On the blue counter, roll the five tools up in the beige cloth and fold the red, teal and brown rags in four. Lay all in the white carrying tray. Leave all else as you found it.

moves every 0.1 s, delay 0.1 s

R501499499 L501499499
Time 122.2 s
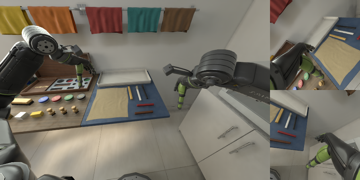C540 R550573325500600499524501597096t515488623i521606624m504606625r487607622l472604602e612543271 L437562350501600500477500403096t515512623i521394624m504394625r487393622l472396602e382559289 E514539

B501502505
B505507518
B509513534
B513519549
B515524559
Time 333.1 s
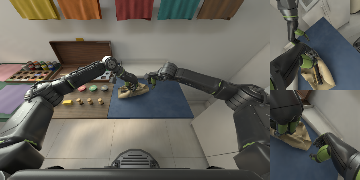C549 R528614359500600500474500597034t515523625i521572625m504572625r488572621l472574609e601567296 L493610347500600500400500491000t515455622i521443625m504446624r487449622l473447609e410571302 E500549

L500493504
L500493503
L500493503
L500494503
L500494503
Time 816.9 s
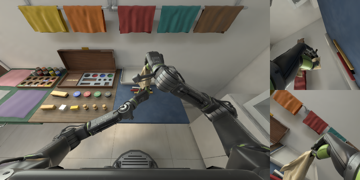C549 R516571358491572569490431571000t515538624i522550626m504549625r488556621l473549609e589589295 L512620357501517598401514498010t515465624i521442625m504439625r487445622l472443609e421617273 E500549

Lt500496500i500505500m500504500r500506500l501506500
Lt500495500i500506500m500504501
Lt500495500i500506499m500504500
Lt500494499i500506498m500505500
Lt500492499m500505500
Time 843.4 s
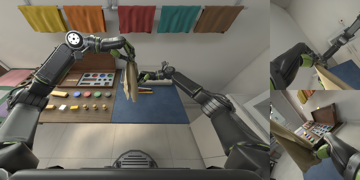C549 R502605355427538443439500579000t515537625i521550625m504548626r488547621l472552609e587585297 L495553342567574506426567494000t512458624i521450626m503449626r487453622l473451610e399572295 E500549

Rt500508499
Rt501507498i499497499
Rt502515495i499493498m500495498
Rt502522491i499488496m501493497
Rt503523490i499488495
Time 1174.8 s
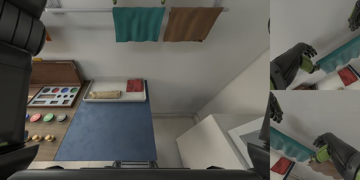C549 R528507383484597521495478597037t515521625i521572625m504573626r488574622l473576610e573505294 L479506382512597521495521402037t515479624i521427625m504427625r488427622l472425609e436514302 E500549

L500499498
hold
hold
hold
L500500499
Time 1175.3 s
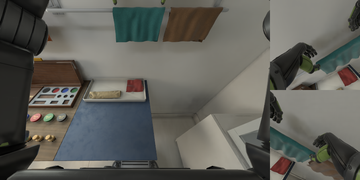C549 R528507384485597521495478597037t515521625i521572625m504573626r488574622l473576610e573505295 L479506383512597521495521402037t515479624i521427625m504427625r488427622l472425609e436514303 E500549

R501499498
R501499498
hold
hold
R500504499497500500500 L500504499497500500500
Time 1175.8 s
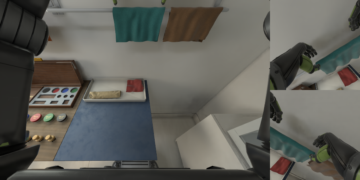C549 R528507384485597521495478597037t515521625i521572625m504573626r488574622l473576610e573505295 L479506383512597521495521402037t515479624i521427625m504427625r488427622l472425609e436514303 E500549

R500508500494500500500 L500508500494500500500
R500511501493500500500 L500510500493500500500
R500511501493500500500 L500510500494500500500
R500509499495500500500 L500509499495500500500
R500507498496500500500 L499507498496500500500
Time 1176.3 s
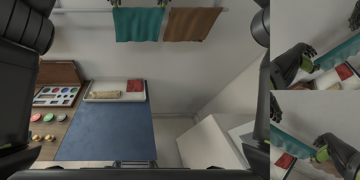C549 R529512384484598511495488599037t515521625i521572625m504573626r488574622l473576610e569507297 L479510383512599512495512401037t515479624i521427625m504427625r488427622l472425609e440513303 E500549

R500506498497500500500 L500506497497500500500
R499505498498500500500 L500506498498500500500
R500504498498500500500 L499504499498500500500
R500503499 L499502499
hold
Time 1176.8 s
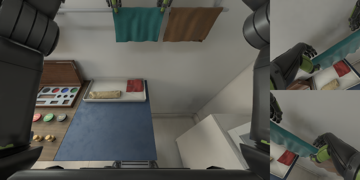C549 R529516384484599505495494600037t515521625i521572625m504573626r488574622l473576610e567508298 L479514383512599506495506400037t515479624i521427625m504427625r488427622l472425609e442514303 E500549

hold
hold
Rt500506500i500496501m500494500r500495500l500497500 Lt500496501i500505500m500505500r500505500l500505500
hold
Rt500505500i500495500m500494500r500495500l500496500 Lt500495500i500505500m500505500r500505500l500505500
Rt500505500i500493500m500494500r500495500l500496500 Lt500494500i500505500m500505500r500505500l500505500
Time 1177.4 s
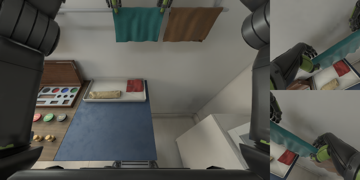C549 R529516384484599505495494600029t515525625i521570626m504568626r488570622l473573610e567508298 L479514383512599505495506400031t515476625i521431625m504431625r488430622l472428609e443514303 E500549

Rt500505500i500493500m500494500r500495500l500496500 Lt500494500i500505500m500505500r500505500l500505500
Rt500505500i500494500m500494500r500495500l500495500 Li500506500m500505500r500505500l500505500
Rt500504500i500493499m500493499r500495500l500495500 Lt500495500i500506500m500505500r500505500l500505500
Rt499505500i500492499m500492499r500495500l500494500 Lt500495500i500506500m500505500r500505500l500505500
Rt499505500i500492499m500492499r500495500l500494500 Lt500494500i499507500m500505500r500505500l500505500
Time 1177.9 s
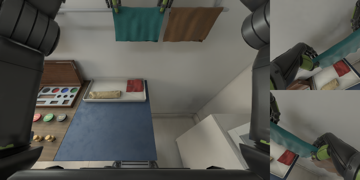C549 R529516385484599505495494600015t516532625i521563626m504562627r488562622l473566610e567508298 L479514383512599505495506400016t515469625i522438626m504438625r488438622l472436609e443514303 E500549

Rt500506499i500497499m500497498r500495500l500494500 Lt500493499i499508499m500506499r500505500l500505500
Rt500504499i500495499m501494498r500492500l500492500 Lt500497499i499504499m500507499r500505500l500505500
Rt500509498i499492498m501493497r500498499l500492500 Lm500507499r500501500l500505500
Rt501513496i499489497m501491497r500496498 Lt501491498i500508498m500503499r500502499l500506500
Rt501516495i499489496r501495498 Lt501486496i500510497m501503497r500503499l500504500
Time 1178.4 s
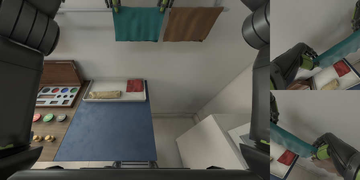C549 R529516384484599505495494600014t515532625i521561627m504561627r487558623l472555610e567508298 L479514383512599505495506400014t515470625i521440627m503442627r487443622l472444609e442514302 E500549

Rr501497499 Lt501482495i500512496m501504497
Rr501497499l501498499 Li499512496
L500500496t501483495
hold
hold
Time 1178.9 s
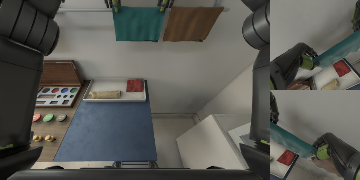C549 R529516384485599505495494600012t515533625i521560626m504561627r488558623l472554610e567508297 L479514383512599505495506400013t515468625i521440627m504441626r487444622l472448609e442514302 E500549

R499499495
hold
hold
hold
hold
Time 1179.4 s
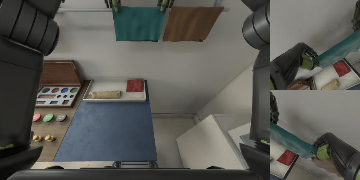C549 R529516384485599505495494600012t515534625i521561626m504561627r488558623l472554610e568508297 L479514383512599505495506400013t515468625i521440627m504441626r487444622l472448609e442514302 E500549

hold
hold
hold
hold
hold
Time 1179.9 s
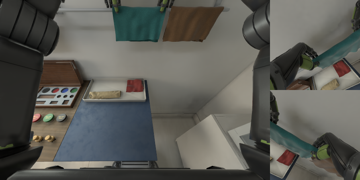C549 R529516384485599505495494600012t515534625i521561626m504561627r488558623l472554610e568508297 L479514383512599505495506400013t515468625i521440627m504441626r487444622l472448609e442514302 E500549

hold
hold
hold
hold
hold
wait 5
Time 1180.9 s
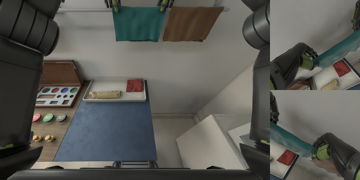C549 R529516384485599505495494600012t515534625i521561626m504561627r488558623l472554610e568508297 L479514383512599505495506400013t515468625i521440627m504441626r487444622l472448609e442514302 E500549

hold
R499498496
R499497497 L500499497
L500498498
R499496497 L500497498
R500495498 L500496498r501503499
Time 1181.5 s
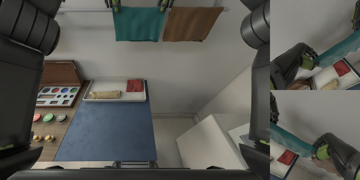C549 R529516385485599505495494600012t515533625i521560626m504561627r488558623l472554609e567508298 L479514383512599505495506400013t515469625i521440627m504442626r487444622l472448609e443514302 E500549

L499496497
R499497497 L499497497
R499499498t501510497i500492498 L499498498
R499501498t500507498i500494499m500494498 Lt501486496i500510497
R500502499t500505498i500496499 L500501499t500491498i500507498m500503499
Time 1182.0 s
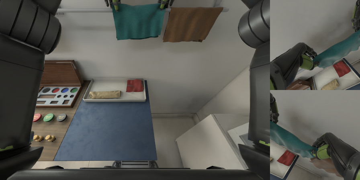C549 R529513385484599506495493600004t515539624i521556625m504559626r488555622l473552609e564507298 L479512384512599506495506400008t515465625i521443626m504442626r488446622l472448609e445512302 E500549

R500502499t501506498i499495498m500494498 L500502499
Rt501508498i499494498r500499500 Lt500493498
R499501498t501509497 L500502499t500492497i499506498
Lt500491497i499507498m500503499
R500501499t501509497i500494498m500494498l500499500 L499501499t501489497
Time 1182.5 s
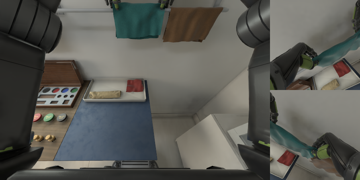C549 R529513385484599506495494600002t515539624i521555625m504558626r488554621l473552609e563507299 L480511384512599506495506400005t515463624i521444626m504443625r488447621l472448609e446511302 E500549

R500500499r500499500 Lt501488496i499508497
L499501499m500503499l500501500
L499500499
R500500498
Rr500499500 Li500508497
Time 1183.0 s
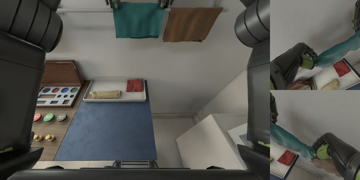C549 R529513385484599505495494600001t515540623i521555625m504557626r488553621l473552609e563507299 L479511384512599506495506400003t515462624i520445626m504445625r488447621l472449609e447511301 E500549

R499499498 L500501499
R499499498501500500500 L500500498501500500500
R500498498 L500499498
R500497498501500500500r500499500 L499499498501500500500
R499496498502500500500 L500497498502500500500
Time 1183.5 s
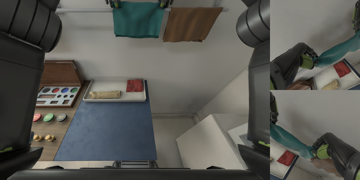C549 R529513385484599506495493600001t515540623i521555625m504556626r488552621l473552609e563507298 L479511384512599506495507400000t516460623i521445626m504445625r488447621l473449609e447511301 E500549

R500496497503500500500 L499497497502500500500
R500495497503500500500 L499495497503500500500
R500493497503500500500r500499500 L500494497504500500500
R500493497504500500500 L499494497504500500500
R499495497504500500500m501496498 L499495497503500500500
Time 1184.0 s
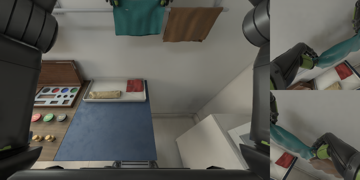C549 R529510385485598510495489599000t515540623i521555625m504555626r488551621l473552609e566506297 L479509384512599511495512401000t516460623i521445626m504445625r488447621l473449609e443512302 E500549

R500497498
Rr500499500 L500498498
hold
R499499498
hold
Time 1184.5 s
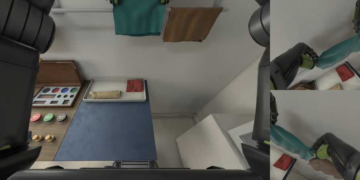C549 R529509385485598514495485599000t515540623i521555625m504555626r488550621l473552609e568506297 L479508384512598514495514401000t516460623i521445626m504445625r488447621l473449609e442512302 E500549

hold
hold
R499499497e498497499 L499499497
hold
L499499498
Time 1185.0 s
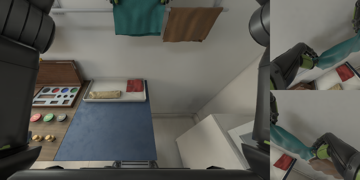C549 R529509385485598514495485599000t515540623i521555625m504555626r488550621l473552609e568505296 L479507383512598514495514401000t516460623i521445626m504445625r488447621l473449609e442512302 E500549

hold
hold
hold
hold
hold
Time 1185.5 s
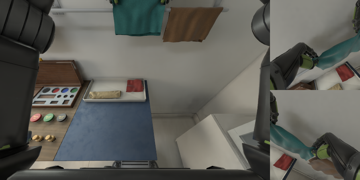C549 R529509385484598514495485599000t515540623i521555625m504555626r488550621l473552609e568505296 L479507384512598514495514401000t516460623i521445626m504445625r488447621l473449609e442512302 E500549

hold
hold
R500493493502500500500 L499493493503500500500
R500486488505500500500t501511496i499493497r500499499 L499486488505500499500t501489496i500509497m500503498r500501500
R500480482507500500500 L499481483507500499500t501488496
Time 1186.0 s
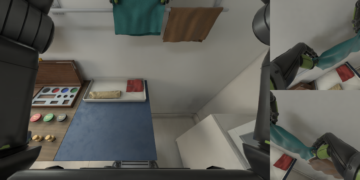C549 R529508384485598515495484599000t515540623i521555625m504555626r488550621l473552609e569505295 L479506383512598515495516401000t516460623i521445626m504445625r488447621l473449609e440512302 E500549

R500479479507500500500 L500479480508500500500i499509497e481497495
R500480479507500500500m500495498 L500480479508500500500r500501500
R500482479507500500500r500501500 L500482479508500500500
R499483478508500500500 L499484479509500500500m501503499
R499486476509500500500 L499486476509501500500r500501499
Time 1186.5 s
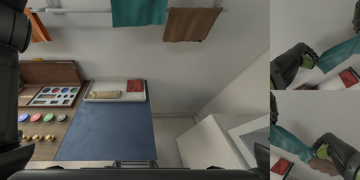C549 R529498375485595528495471596000t515541623i520555625m504555626r488549620l473552609e579501289 L479496374512595530495530405000t516460623i521445626m504445624r488448621l473449609e430511300 E500549

R500487473509500500500 L499487473508501500500
R500488471508500500500e520496483 L500487471508500500500
R500490471507500501500r500501500e517496483 L500490471507500500500
R500494472506500500500e516498485 L500494472506500500500r500499500
R500501473504500500500 L500501473504500499500
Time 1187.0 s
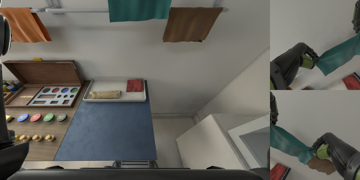C549 R529492362484589543495456590000t515541623i520555625m504555626r488550620l473552609e590499280 L479490361512589544495545411000t516460623i521445626m504445625r488449620l473449609e420512298 E500549

R499508473502500500500 L500507473502500499500
R500514473501500500500 L499514473501500500500
R500517474501499500500 L499517473r500499501
R500516477 L500516477501501500500e487506497
R500513481 L500513482
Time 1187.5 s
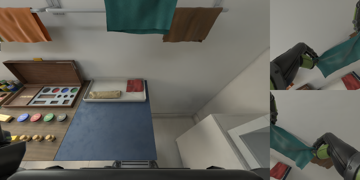C549 R529497348484587547495451587000t515541623i520555625m504555626r488551620l473552609e600501274 L479495347512586549495550413000t516460623i521445626m504445625r488448621l473449609e413515296 E500549

R499507489500500500500 L499507490r500501500
L499502496
hold
hold
Lr500501500
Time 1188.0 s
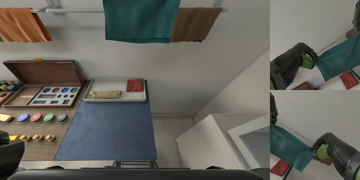C549 R529501343484586548495451587000t515541623i520555625m504555626r488551620l473552609e603503273 L479499342513586550495551414000t516460623i521445626m504445625r488448621l473449609e410516296 E500549

hold
hold
hold
Lr500501500
hold
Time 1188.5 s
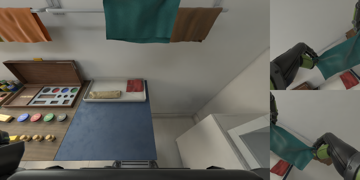C549 R528501343484587547495451587000t515541623i520555625m504555626r488551620l473552609e603503273 L479499342513586550495550414000t516460623i521445626m504445625r488449621l473449609e410516296 E500549

hold
hold
Lr500501500
hold
hold
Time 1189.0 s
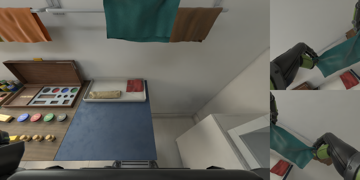C549 R528501343484587547495451587000t515541623i520555625m504555626r488551620l473552609e602503273 L479499342513586550494550414000t516460623i521445626m504445625r488450621l473449609e410516296 E500549

hold
Lr500501500
hold
hold
hold
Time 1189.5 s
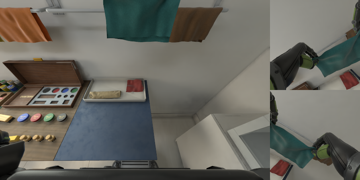C549 R528501343484587547495451587000t515541623i520555625m504555626r488551620l473552609e603503273 L479499342513586550494550414000t516460623i521445626m504445625r488451621l473449609e410516296 E500549

Lr500501500
hold
hold
hold
Lr500499500
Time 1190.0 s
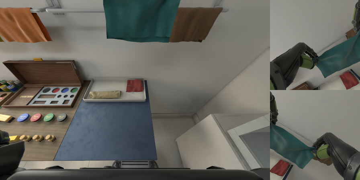C549 R528501343484587547495451587000t515541623i520555625m504555626r488551620l473552609e603503273 L479499342513586550494550414000t516460623i521445626m504445625r488453621l473449609e410516296 E500549

hold
B494502500
B483507500
Lr500501500 B472512501
B461516501
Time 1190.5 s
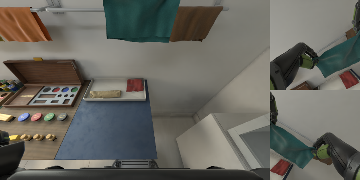C550 R528501343484587547495452588000t515541623i520555625m504555626r488551620l473552609e602502271 L479500342512586549494550413000t516460623i521445626m504445625r488452621l473449609e409516293 E500549

R495496492501500499500 L495496492 B452519501
B445521501
Lr500499500 B443522501
B441524501
R501501503 B442524501
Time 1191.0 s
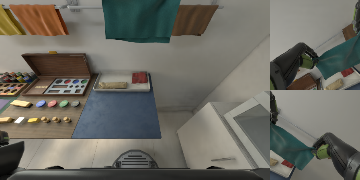C549 R528500343484586548495451587000t515541623i520555625m504555626r488551620l473552609e603502273 L479499342513586550495551414000t516460623i521445626m504445625r488452621l473449609e410516296 E500549

B446522501
Lr500501500 B452519501
B460516501
B471512501
B482507500
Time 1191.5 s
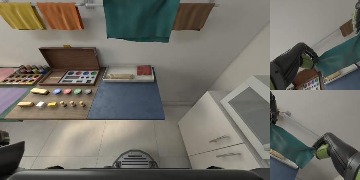C549 R529500344485586548495451587000t515541623i520555625m504555626r488551620l473552609e603503275 L479499343513586550495551414000t516460623i521445626m504445625r488452621l473449609e410516297 E500549

Lr500499500
hold
hold
hold
Lr500501500
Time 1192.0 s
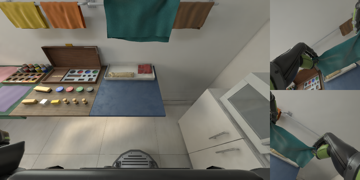C549 R529501344484587547495452587000t515541623i520555625m504555626r488551620l473552609e602503273 L479500343512586549494550414000t516460623i521445626m504445625r488452621l473449609e409516295 E500549

hold
hold
hold
Lr500499500
hold
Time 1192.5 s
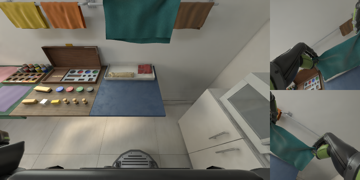C549 R529501343484587548495451587000t515541623i520555625m504555626r488551620l473552609e603503273 L479499342513586550495551414000t516460623i521445626m504445625r488453621l473449609e410516296 E500549

hold
hold
Lr500501500
hold
R499501499 L499501499
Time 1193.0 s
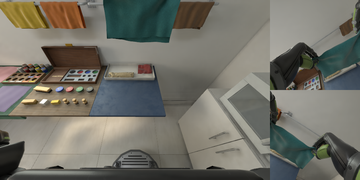C549 R529501343484587547495451587000t515541623i520555625m504555626r488551620l473552609e602503273 L479499342513586550494550414000t516460623i521445626m504445625r488452621l473449609e410516296 E500549

R497508499499502500500 L496508502500501500500
R494517498499504500500 L493517504501502500500r500499500
R491523497499505499500 L490524505501503500500
R490528497498505499500 L489528506501504500500
R489531497498506499500 L488531508501504500500
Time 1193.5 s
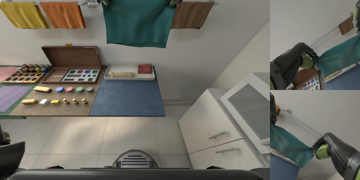C549 R526508343487587547499452588000t515541623i520555625m504555626r488551620l473552609e601503274 L477506344514586550492551414000t516460623i521445626m504445625r488452621l473449609e405522296 E500549

R489533497498507500500e490497508 L488534508501504500500r500501500
R488534497497507500500e487496509 L489535508501504500500
R488534496497507499500e485497511 L491535508501505500500
R488533496497507499500e483498513 L493534508500505500500
R489532496496508500500e481498514 L495532507500506500500r500499500
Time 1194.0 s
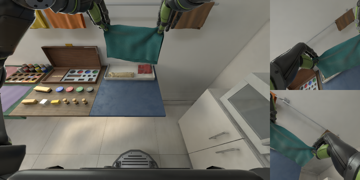C549 R521526341493590544509457590000t515541623i520555625m504555626r488551620l473552609e596502279 L471525349518585550485553416000t516460623i521445626m504445625r488453621l473449609e394537293 E500549

R490530495496509500500e480498514 L498530506500507500500
R490529493495509500500e479498514 L500529506500507500500
R490528491494509501500e478499513 L501529506499508501500
R490528489493510502500e477500513 L501529506499509501500r500501500
R490529487493511502500t502511496e476502514 L500529506498510501500
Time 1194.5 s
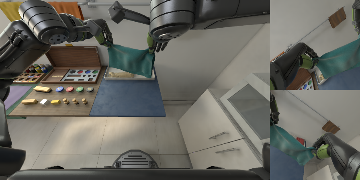C549 R515543338500593537524465590000t515541623i520555625m504555626r488551620l473552609e585501286 L470542354524585547474552419000t516460623i521445626m504445625r488452621l473449609e388549289 E500549

R490528487493511502500e476503514 L500528506498511502500
R490528486492511503500e477504513 L501528506498512502500
R490527486491511503500 L501528506498513502500r500499500
R491527486491512503500 L501528506498513502500
R491526486491512504500 L501526506498513503500
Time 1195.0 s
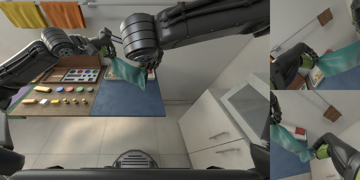C549 R509559331501597523544479587000t515541623i520555625m504555626r488551620l473552609e572502293 L471558357530588538455548424000t516460623i521445626m504445625r488452621l473449609e384557285 E500549

R491525487491511504500 L501525506497513503500r500501500
R491524489492510504500 L502524505497512502500
R492523491492510504500 L502522505498512502500
R491522492492510504500 L503522505498512503500r500499500
R491521494493510504500e486511508 L504521505498512503500
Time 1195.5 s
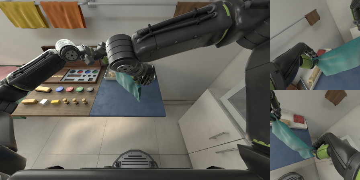C549 R504574325498600507563496578000t515541623i520555625m504555626r488551620l473552609e563509300 L471572361534591526437542435000t517460623i521445626m504445625r488453621l473449609e385562285 E500549

R491521496494510504500 L505521505498512503500
R491520496494510505500 L507520505497512504500r500501500e514505513
R490521496494510506500 L511520506497513505500
R490520497494511507500 L513519506498513505500
R490520496494511507500 L515520505497513505500r500499500
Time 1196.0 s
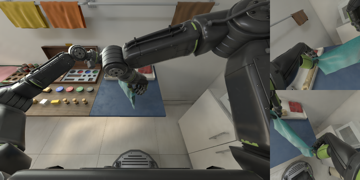C549 R498586322489599496576511564000t515541623i520555625m504554626r488551620l473552609e557516305 L474584364532594513420535450000t517460623i521445626m504445625r488452621l473449609e392566291 E500549

R490518496495510507500 L515518505497513505500
R490518496495510507500 L516517504497513505500
R491517497495510507500 L515516504498512505500r500501500
R491516497496509507500 L515515504498511505500
R493513497497508506500 L514513503498509505500
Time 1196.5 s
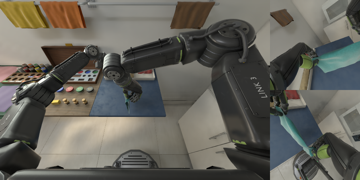C549 R491597320475596489585528545000t515541623i520555625m504554626r488551620l473552609e554525308 L481595367526597501408525470000t517460623i521445626m504445625r488452621l473449609e406569300 E500549

R494512498497507505500 L513511502498508504500r500499500
R495509498497506504500 L510509501499507503500
R496507497498504503500 L507506501499506502500
R498503498499502502500 L504502500r500501500
hold
